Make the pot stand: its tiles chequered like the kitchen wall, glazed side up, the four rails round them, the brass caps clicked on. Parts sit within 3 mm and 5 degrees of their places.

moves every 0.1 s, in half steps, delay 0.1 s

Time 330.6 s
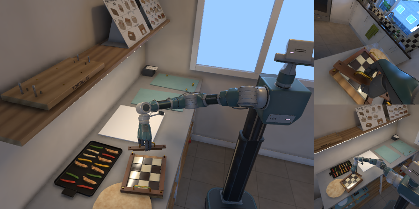C532 R496718488500600500514500401019t515529624i523562626m506563625r490542556l478541551e563677548

R509526512500518504500
R509528512500518504500
R508526510500518504500
R507522508499516503500
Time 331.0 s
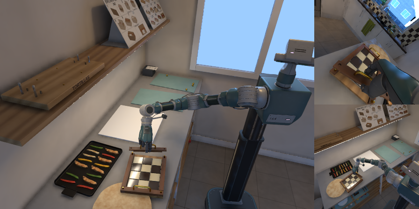C532 R497724490497600500503500400019t515529624i523562626m506563625r490543556l478541551e568681551

R507518506501512502500
R504514505501508502500
R505510502501506502500
R504506500
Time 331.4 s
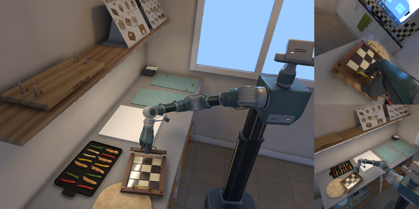C532 R498728492495600500493500400019t515529624i523562626m506563625r490543556l478541551e572684553

R503504501500502500500
R503502501500502500500
hold
hold
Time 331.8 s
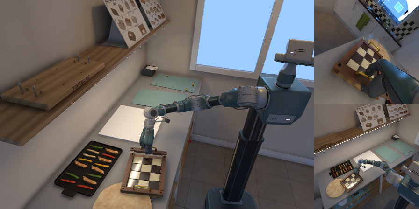C532 R498730493495600500490499400019t515529624i523562626m506563625r490543556l478541551e573684554

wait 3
R500498500
hold
R502498499
hold
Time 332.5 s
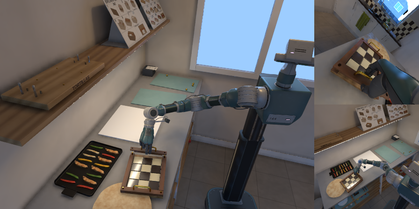C532 R498730493495600500490500400019t515529624i523562626m506563625r490543556l478541551e573684554

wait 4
R503504497500502500500
R504508494502502499500
R504508494502502499500
R502506495
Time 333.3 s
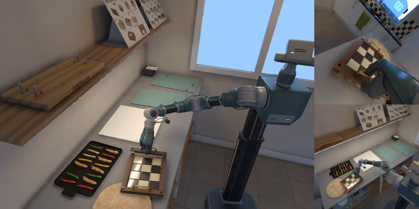C532 R498731493495600501489500401019t515529624i523562626m506563625r490543556l478541551e573685554

R503508497
R504508499501500502500
hold
R502502499499498503500
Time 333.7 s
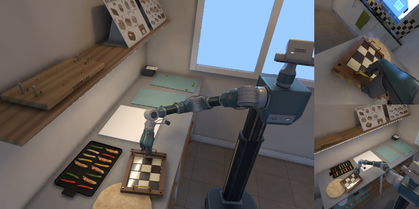C532 R498733493495600501489501401019t515529624i523562626m506563625r490543556l478541551e573685553

hold
R501502497500502500500
R503500497
R506500498
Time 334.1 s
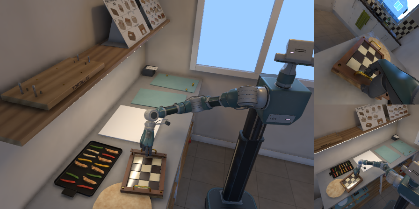C532 R498734493494600501489500401019t515529624i523562626m506563625r490543556l478541551e574686553

R504502499
R504502499501498502500
R504500499
hold
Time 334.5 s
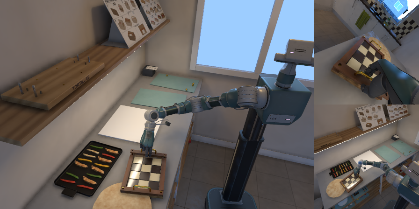C532 R498734492494600501489500401019t514529624i523562626m506563625r490543556l478541551e574686553

hold
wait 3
R502502499
R502504499499500498500
R504504499499500496500
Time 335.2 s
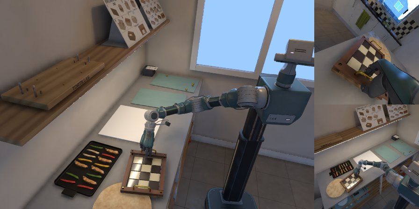C532 R498735493494600501489500401019t514529624i523562626m506563625r490543556l478541551e574686553

R503502497500500496500
R502502499
R503504501t504523493i499487496m499489496
R503504501
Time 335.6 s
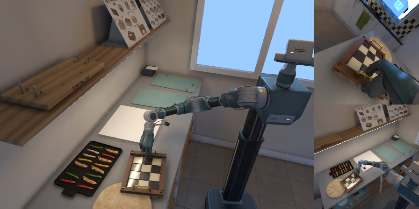C532 R498736493496600501489500401019t514529624i523562626m506563625r490543556l478541551e573686552

R503506501
R504506500499500498500
R504506499499500496500
R504504499500500496500
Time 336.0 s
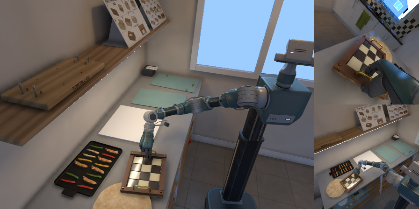C532 R498737493497600500489500401019t515529624i525562626m506563626r490543556l478541551e573687552

hold
hold
R503500501499500498500
R503500503499500496500
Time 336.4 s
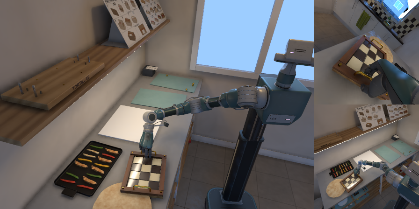C532 R498738493499600500489500401019t515529624i525562626m506563626r490543556l478541551e572686551

R503500503
hold
R501502502501498497500
hold
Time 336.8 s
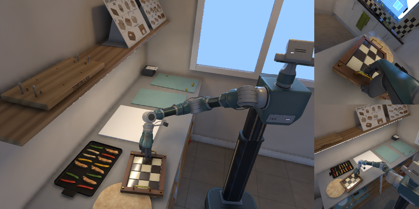C532 R498738493500600500489500401018t515529624i525563626m506563626r490543556l478541551e572686551

R503502501501500497500
R505502502
R504502500
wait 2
R503504501t502511497i499493498m500494498
Rt501500500i500499500m500499500
Rt500499500i500501500m500501500
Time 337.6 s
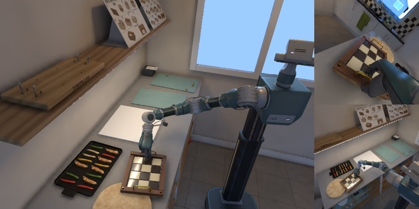C532 R498738493502600500489500401019t515529625i525562626m506563626r490543556l478541551e571686550

Rt500499500i500502500m500502500
Rt500499500i500503500m500503500
Rt500498500i500503500m500503500
Rt500493500i500510500m500508500r500498503l500499501
Rt500495500i499510499m500509500r500497504l500498505
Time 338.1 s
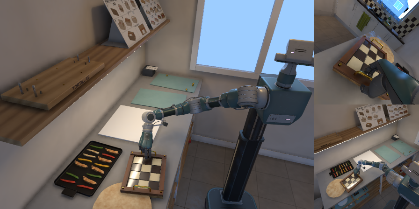C532 R498738493502600500489500401024t515526625i525565626m506566626r490543556l478541551e571686550

R502504499i499509499r500498507
Rt500501500m501504500
R501494497i499501500r500500504l501500502
R503482497
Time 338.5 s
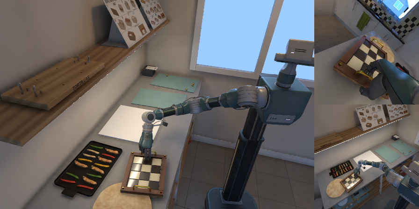C532 R498738494502600500489500401036t515522625i524574625m506572624r490540563l478539556e571686550

R504464500501502502500i500497501m500500501r500500502l500500502
R507450506501504502500i501496500m500497500l500500502
R511440517
R515438524499504503500e510496515
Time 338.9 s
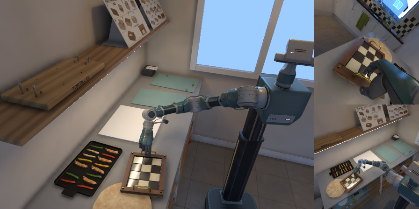C532 R498732494501600500488500401035t515523625i523572626m506573625r490540566l478539558e572684553

R517448528i500499500m500499500e515504512
R515460524500504500500e511500511
R508472516e504498505
R505484509e500506496
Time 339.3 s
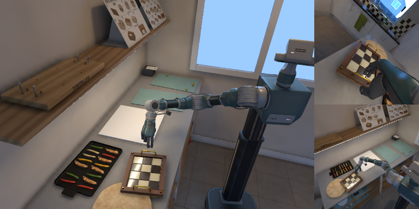C532 R501721499500600500486500401033t515523625i524570625m507571625r490540566l478539559e575684557

R503494503
R504498499
hold
hold
B499500499
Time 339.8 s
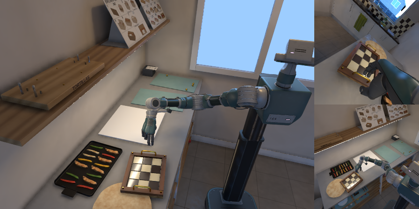C532 R501719501501600500485500401033t515523625i524570625m507571625r490540566l478539559e576685557

B496499495
B491498486
B483496474
B475495463
